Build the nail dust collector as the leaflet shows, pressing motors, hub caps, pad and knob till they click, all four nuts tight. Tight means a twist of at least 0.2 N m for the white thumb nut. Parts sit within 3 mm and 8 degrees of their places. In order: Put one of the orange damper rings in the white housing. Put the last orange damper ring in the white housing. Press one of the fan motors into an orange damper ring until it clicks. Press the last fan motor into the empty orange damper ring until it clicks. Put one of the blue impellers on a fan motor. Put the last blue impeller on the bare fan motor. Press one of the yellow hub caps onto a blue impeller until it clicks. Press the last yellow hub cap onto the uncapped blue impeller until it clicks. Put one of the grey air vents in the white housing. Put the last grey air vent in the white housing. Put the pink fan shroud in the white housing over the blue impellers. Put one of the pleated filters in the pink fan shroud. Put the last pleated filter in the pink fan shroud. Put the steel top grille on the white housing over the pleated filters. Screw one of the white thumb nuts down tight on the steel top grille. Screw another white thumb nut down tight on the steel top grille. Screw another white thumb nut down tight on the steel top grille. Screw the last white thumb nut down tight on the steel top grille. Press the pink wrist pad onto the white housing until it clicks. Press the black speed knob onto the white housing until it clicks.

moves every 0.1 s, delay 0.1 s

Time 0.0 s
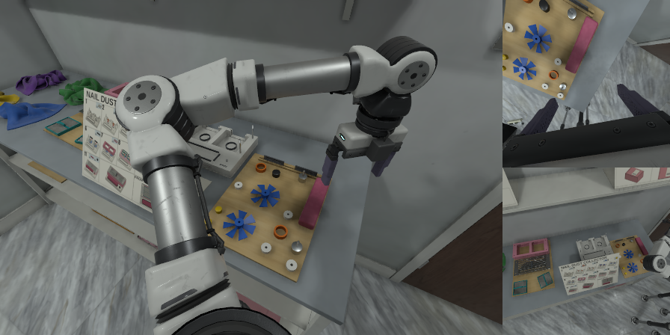C543 R552585335501600500598499522110e463541325

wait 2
R500501500e500498501
Re499496501
Re499494502
Re498493502
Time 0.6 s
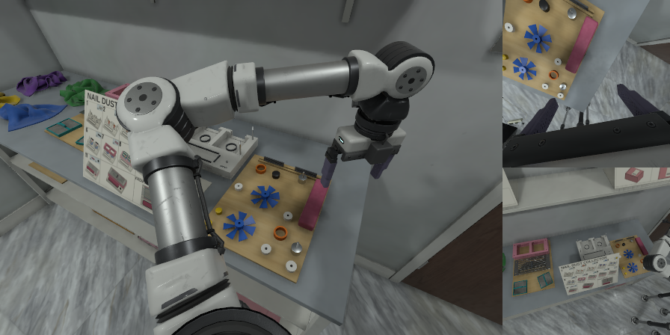C543 R552587335500600500598500522110e463542325

Re498490502
Re498490503
Re498489503
Re498488503
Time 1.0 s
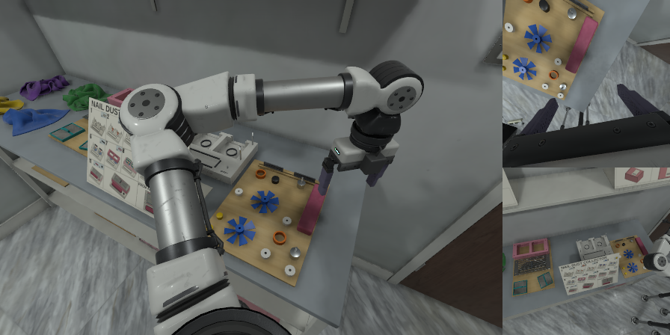C543 R552595335500600500598499522110e462546326

Re498488503
Re498488503
Re499489502
R500500499e499490502
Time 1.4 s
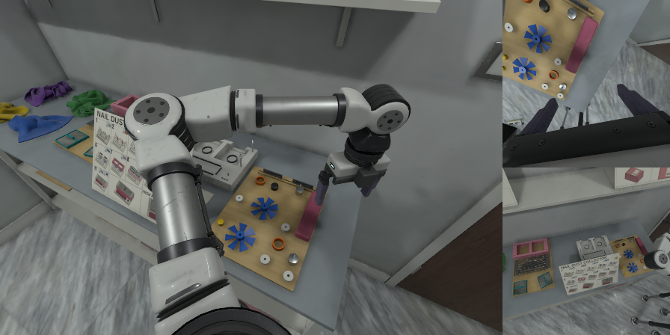C543 R552604335500600500598500522110e462549328

Re499492502
R500499500e499493501
Re499495501
hold
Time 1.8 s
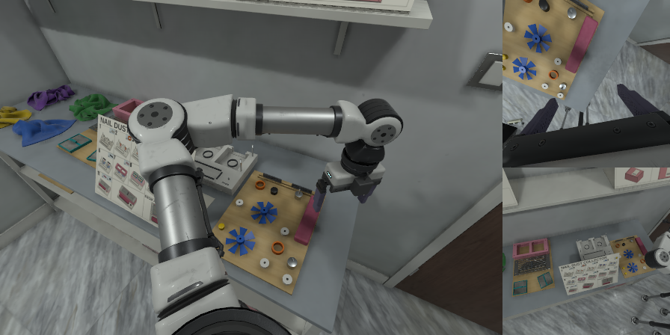C543 R552609335500600500598500522110e461552328

R500499500
hold
hold
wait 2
B501502499
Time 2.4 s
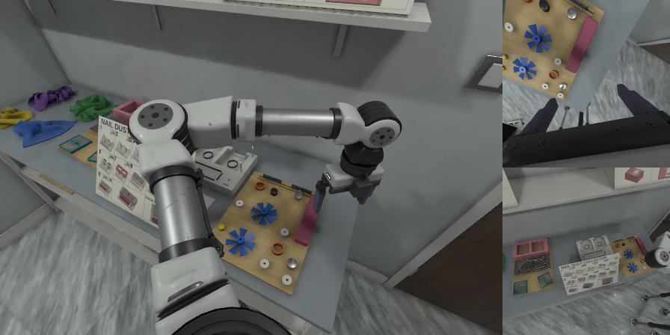C543 R552609335500600501598499522110e461552328

B502505496
B503509494
B504512492
B506515490
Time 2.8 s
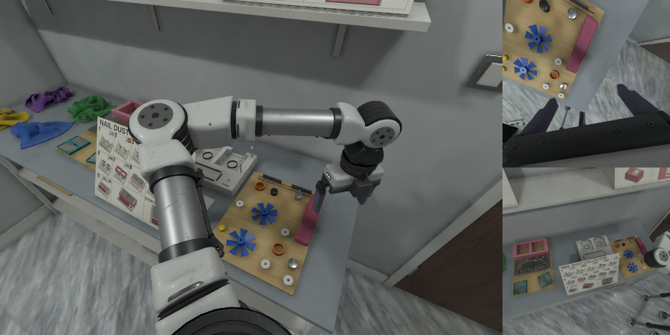C543 R552609335500600500598500522110e462552328

B507518488
B508521486
B509524484
B510526482
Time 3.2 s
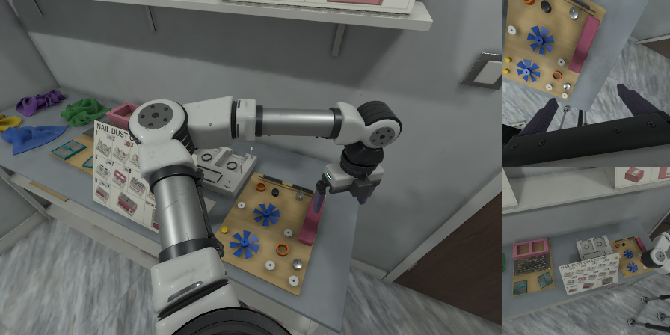C543 R552609335500600501598500522110e461552328

B511529480
B512531479
B513534477
B514536476
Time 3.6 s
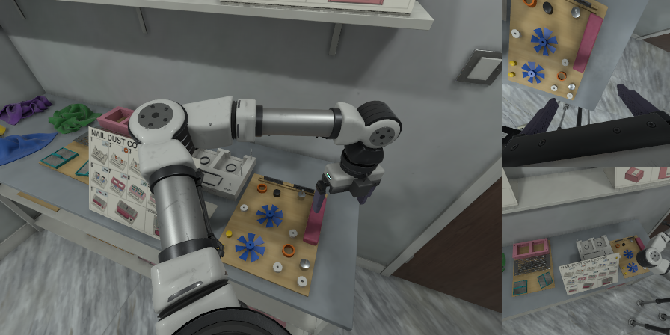C543 R552609335500600501598500522110e461552328

B515538474
B516539473
B516541472
B517543471
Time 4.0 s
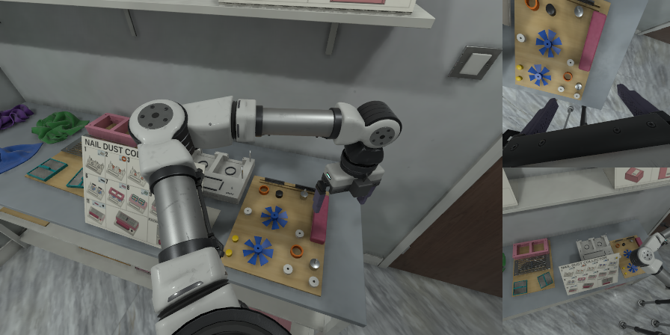C543 R552609335500600501598500522110e462552328

B517544470
B518545469
B518546469
B519546468
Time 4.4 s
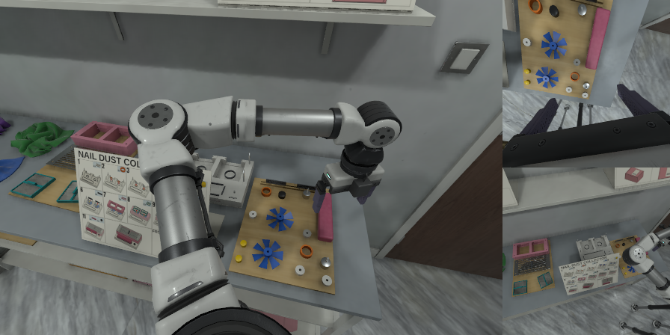C543 R552609335500600501598500522110e461552328

B519546468
B519547468
B518547468
B518547468
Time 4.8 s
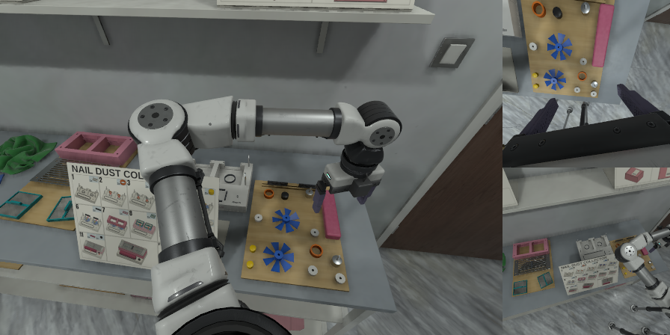C543 R552609335500600501598500522110e461552328

B518546468
B519546469
B518545470
B517544470
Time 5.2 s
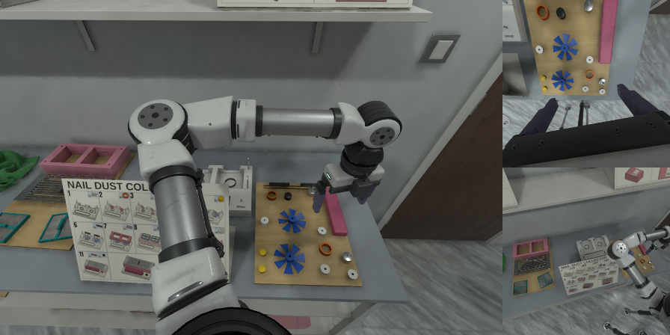C543 R552609335500600501598500522110e461552328

B517542471
B516541472
B515539473
B515537474
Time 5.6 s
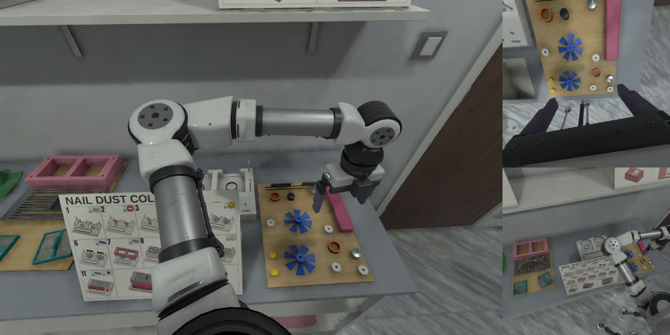C543 R552609335500600500598499522110e462552328

B514535476
B513534478
B512531479
B511528481
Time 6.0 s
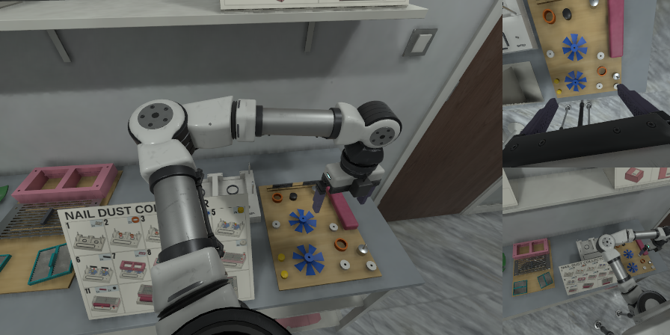C543 R552609335500600501598499522110e462552328

B510526482
B509523484
B507520486
B506517489
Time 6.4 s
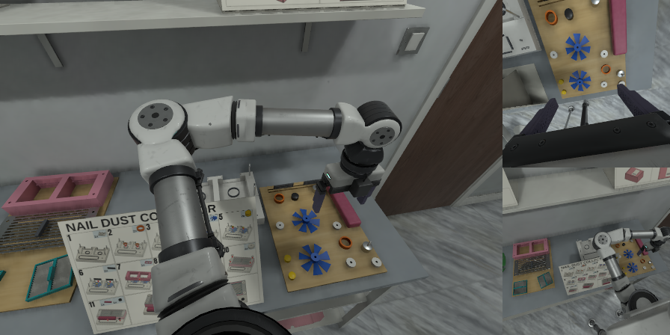C543 R552609335501600500598499522110e462552328

B505514491
B504511492
B503508494
B502505497
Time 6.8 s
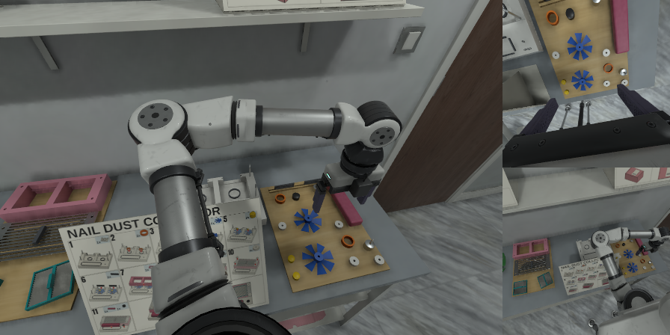C543 R552609335500600500598499522110e462552328

hold
hold
hold
R501501500
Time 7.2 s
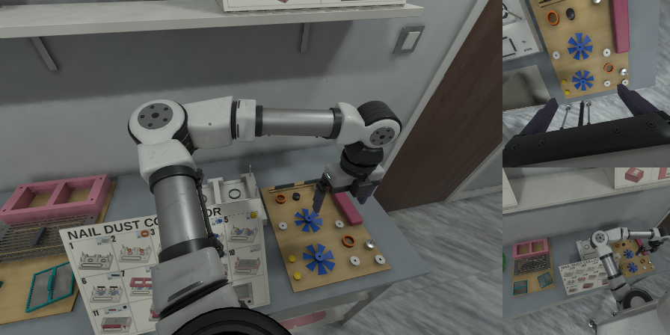C543 R552609335500600501598499522110e461552328

R505505500499500500500e506499502
R514514499498501500500e515495504
R525525499498501500500e529492507
R533535501498500501500e538488508
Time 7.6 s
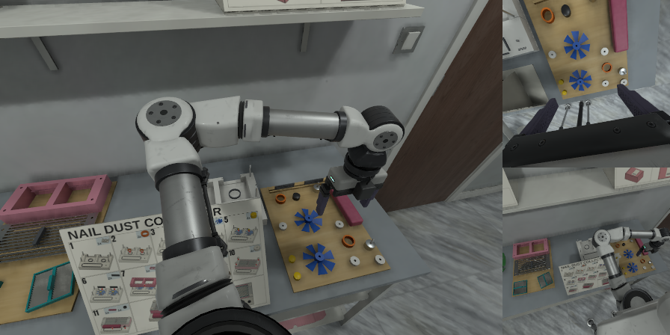C543 R558615335500600498598500521110e467550330

R536539503e545484506
R534539506e545483503
R529534508502500499500e541486501
R522527510503499499500e533489499
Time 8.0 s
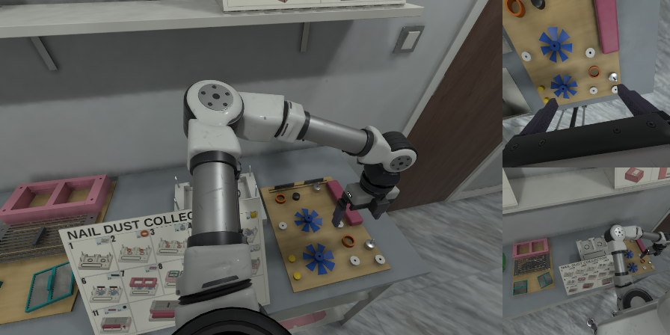C543 R571631337499600498598501521110e486544332

R514517508e521491498
R506507504
hold
R500500500
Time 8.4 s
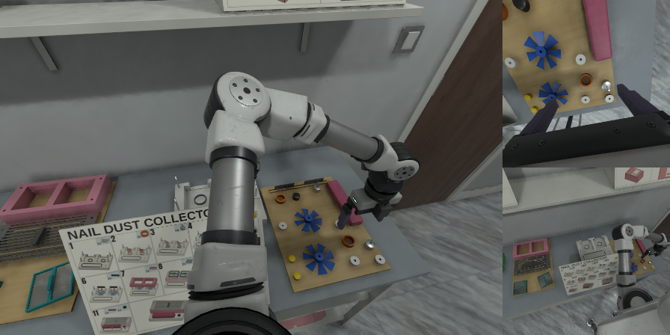C543 R575635339500600499598500522110e492542332

hold
R500501500501500500460
R500505500500500500460e498508503
R500512500500500500460e496519507
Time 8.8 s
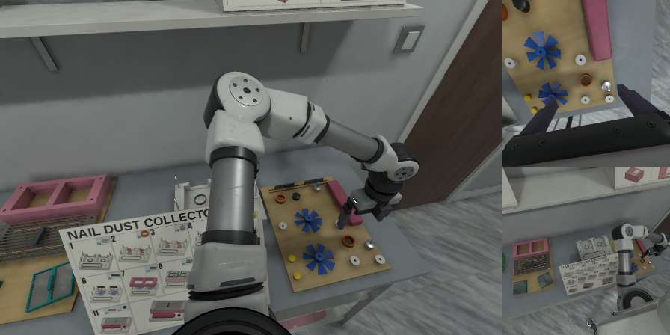C543 R575636339500600500598500522110e492543332

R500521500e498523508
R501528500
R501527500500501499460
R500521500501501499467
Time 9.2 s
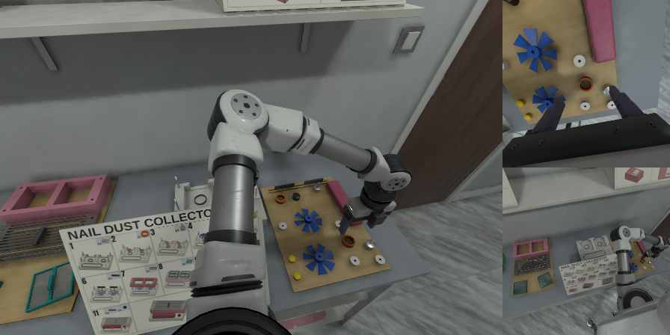C543 R575646339500600500598500521069e492552335

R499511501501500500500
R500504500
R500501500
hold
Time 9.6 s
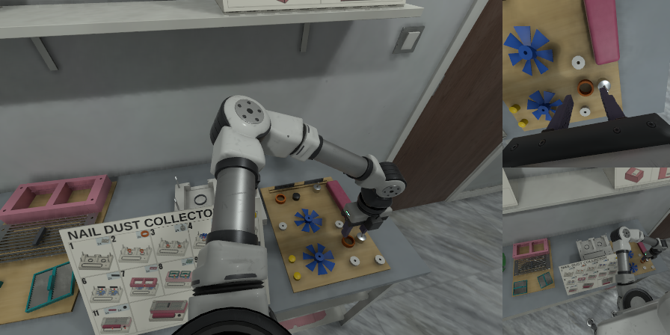C543 R575649339500600501598500521050e493554335

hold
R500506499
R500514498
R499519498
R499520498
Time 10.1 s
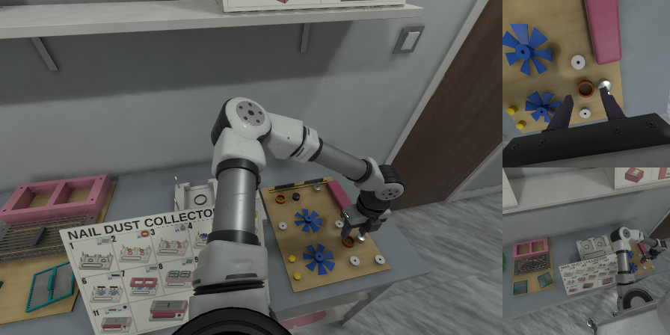C543 R575653339500600500598500522050e493556336

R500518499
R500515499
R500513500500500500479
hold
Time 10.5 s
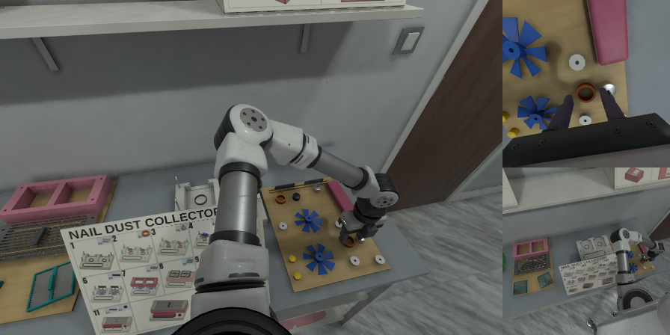C543 R575657339501600501598498521050e494559337

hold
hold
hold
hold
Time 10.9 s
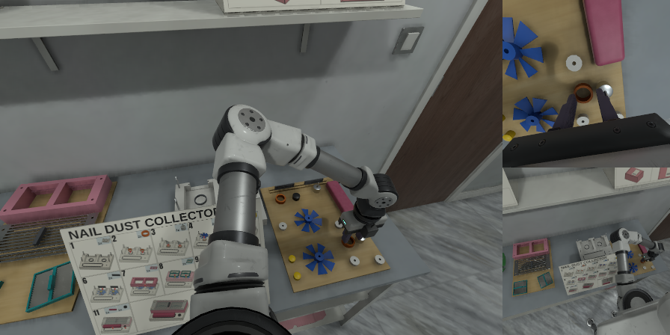C543 R576657339504600502598496521029e493558337

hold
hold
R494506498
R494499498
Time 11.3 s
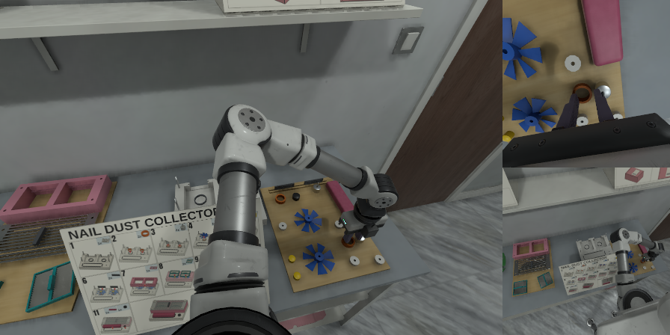C543 R577657339504600502598496521029e493558337

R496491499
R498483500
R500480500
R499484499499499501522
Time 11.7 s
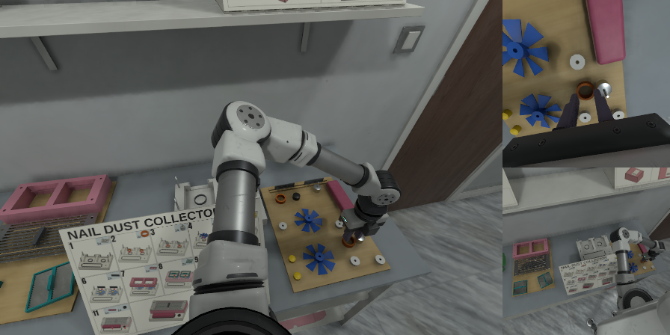C543 R575654338501600501598499521028e493556336

R500491500499496500500
R500496500500493500500
R500499500500489500500
R500500500500485501500
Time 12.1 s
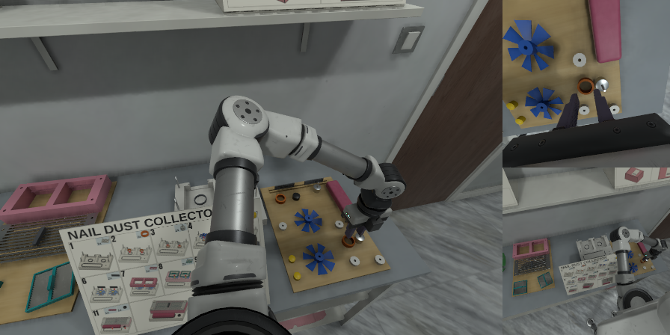C543 R575649338501600500596499528037e492553335

R500500501500483500500
R500499500500482500500
R499499500500482500500
R500499500500482500500
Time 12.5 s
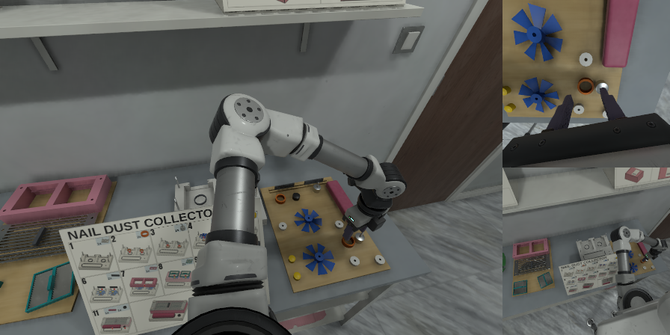C543 R575649338500600500588500548050e492552335

R500499500500482500500
R500499500500481500500
R500499500500481500500e503493498
R500499500500482500500
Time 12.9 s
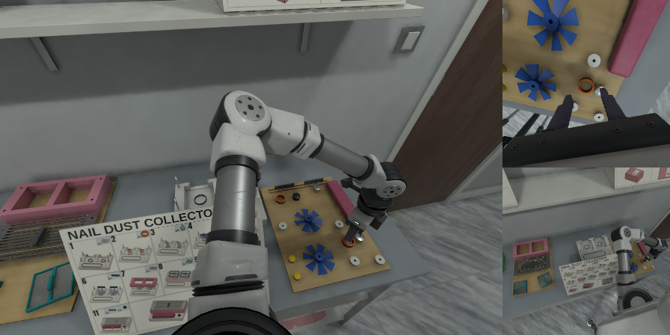C543 R575648338500600500572500570050e493551334

R500499500500482500500
R500499500500482500500
R500499500500482500500
R501499500500482500500e499504501
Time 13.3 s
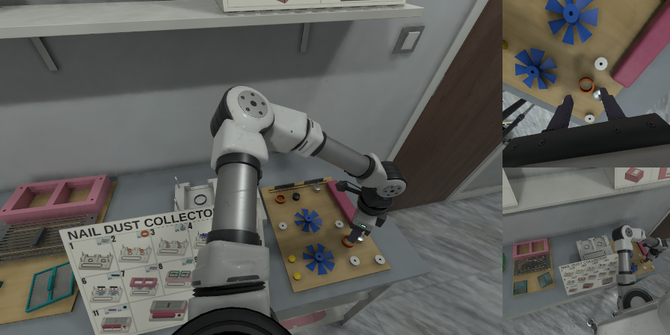C543 R575648338500600500551500586050e494549334

R501499500500483500500e495510503
R500500500500484500500
R499500500500487500500
R500500499500491500500
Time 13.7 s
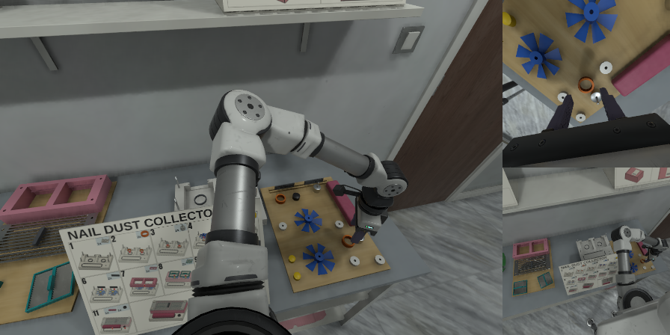C543 R575648338500600500528500596050e493551334

hold
hold
hold
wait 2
R500508501
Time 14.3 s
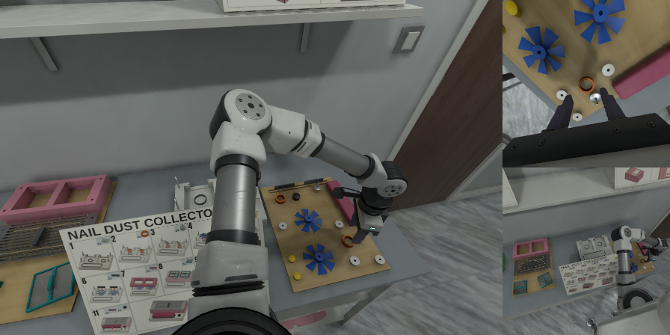C543 R575648338500600500520500598050e493550334

R500516501
R500522501
R499524500
R500522500
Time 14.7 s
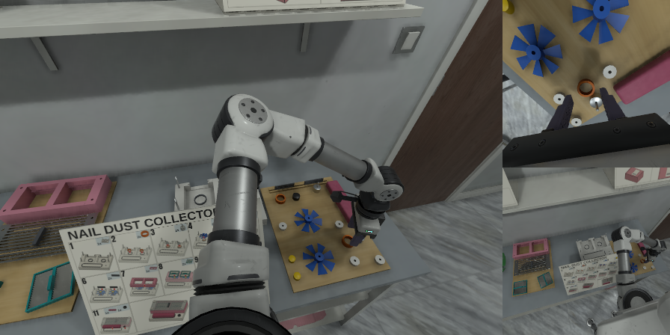C543 R575654338500600500520500598050e494555335

R500517500
R500509501
hold
hold
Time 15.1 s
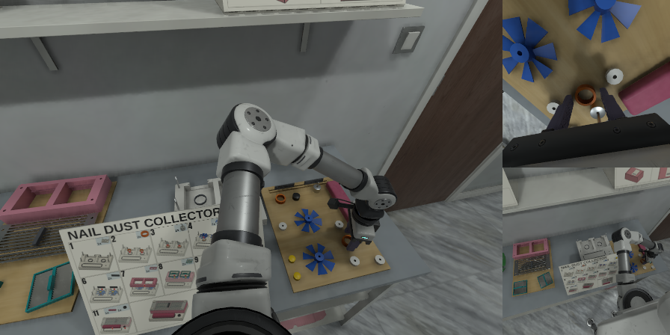C543 R575660339500600500520500598050e495558336

R500500500500500500478
hold
hold
hold
hold
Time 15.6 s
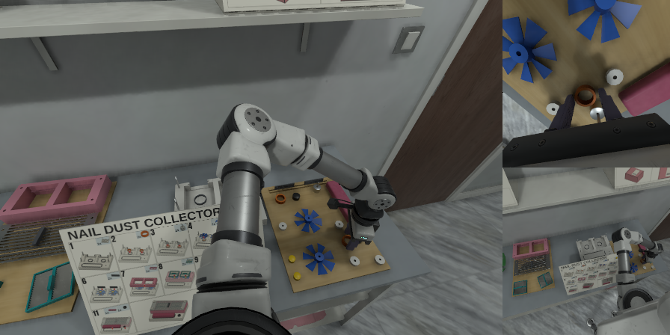C543 R575660339500600500520500598038e495558336

hold
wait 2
R500489500
R500477500
R499463500
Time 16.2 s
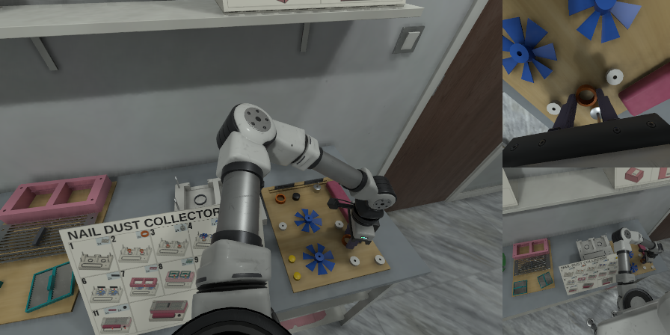C543 R575657338500600500520500598037e494555335

R496456502500501500500
R482462510500506500500
R466474518500512500500e460495495
R455485524499516500500e450506495
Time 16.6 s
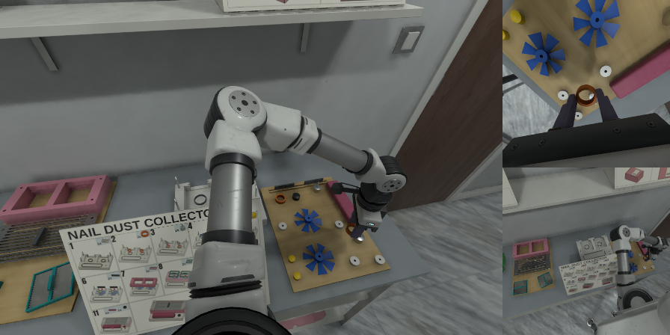C543 R572643340501600501524499597037e489548334

R451492525499517500500e451508493
R451494526500517501500
R451494526500518501500
R451494527500518500500
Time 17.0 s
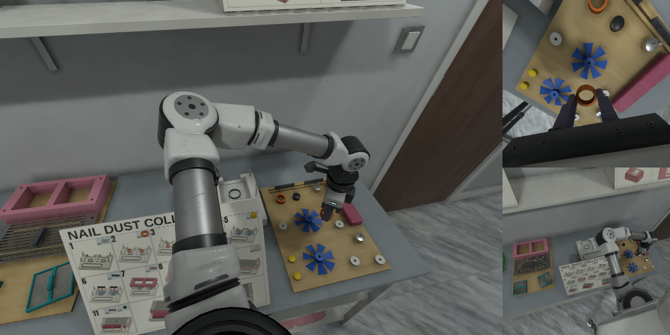C543 R552638350500600500546500589037e469550330

R450494527500518500500
R450494526500517500500
R451493526500517500500
R451493526500518500500
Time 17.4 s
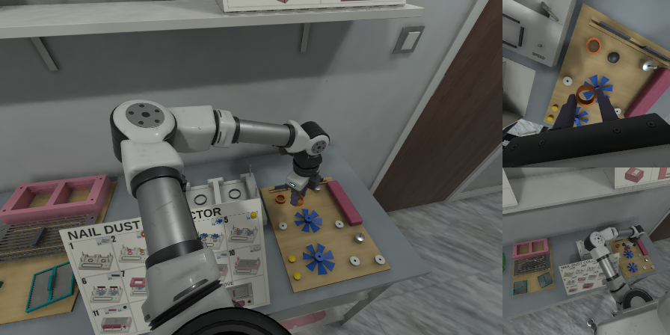C543 R529635363501600500569500572037e450551322

R451494526500518500500
R451496527500518500500
R451498527501518500500
R451500527501518500500
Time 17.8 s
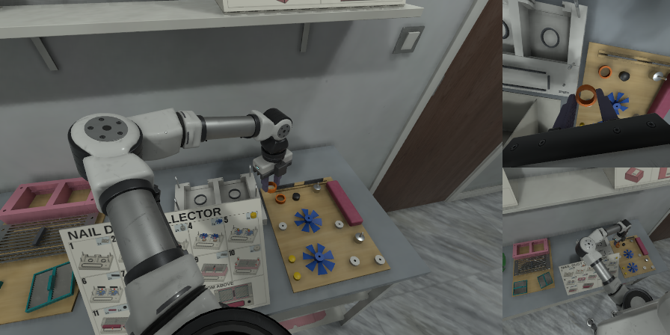C543 R508633373501600500585499552037e440553316

R451504526501517501500
R456517524500515501500
R463531520500513500500
R472541516500511500500
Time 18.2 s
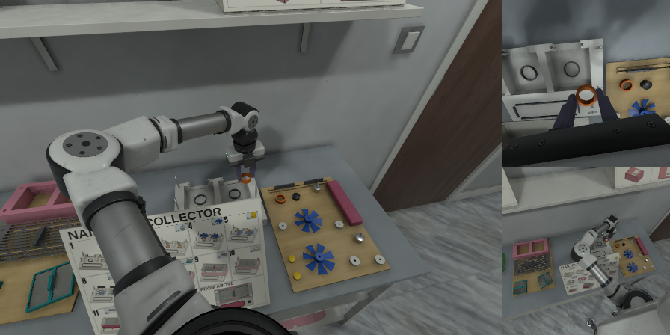C543 R489637384500600500595500531037e435560314

R480543511501508500500
R489535506
R496524503
R500513500
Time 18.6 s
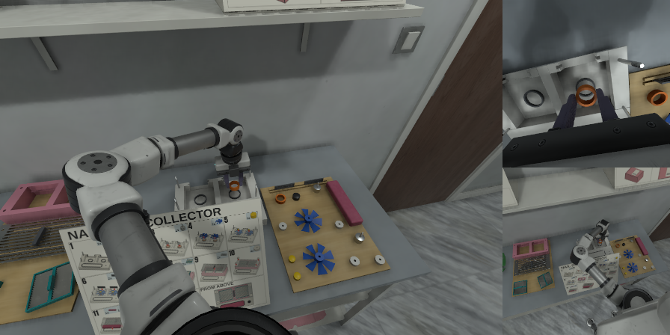C543 R481653387501600500598499522037e434569314

R501506500
hold
hold
hold
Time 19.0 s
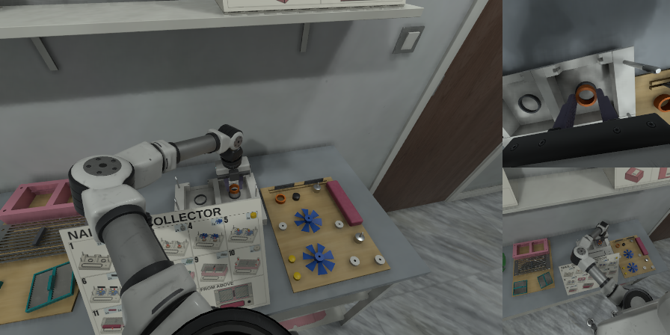C543 R481655388500600500597499522037e434570315

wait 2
Re504491503
R500501500e508478504
R500500500e512471506
Re514471506
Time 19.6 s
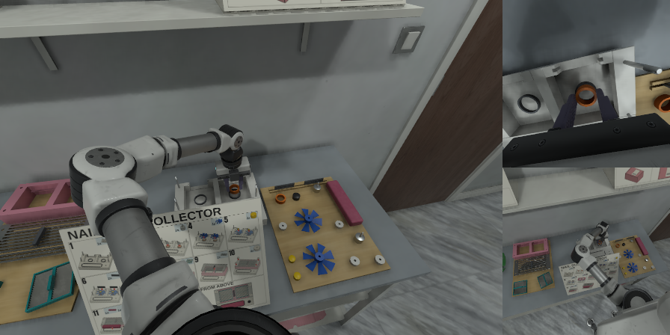C543 R481656388500600500597500522037e437563316

Re516471506
R499500500e512480504
hold
hold
